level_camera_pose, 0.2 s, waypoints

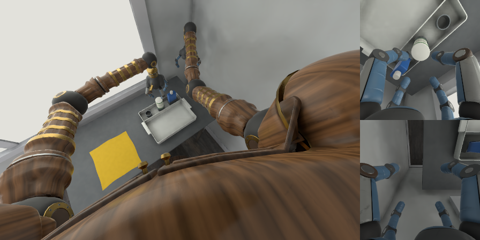R 63 735 816, 0 100 0, -99 0 16, 134, tips 0 -77 179, 77 0 179, 0 77 179, -77 0 179. L -161 746 561, 1 100 -1, -82 1 -58, 84, tips 0 51 179, 50 0 179, 0 -53 179, -51 0 179. Base. Camera 942, 0 91 41, 100 0 0
R516684454500600500401500516134t500500500i500500500m500500500r500500500 L460687390501600499418501442084t500500500i500500500m500500500r500500500 B500500500

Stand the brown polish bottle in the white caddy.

R516684454500600500401500516135i500500499m500500499r500500499 L447687384501600498420500440075t500495500i497500500m500504500r504500500
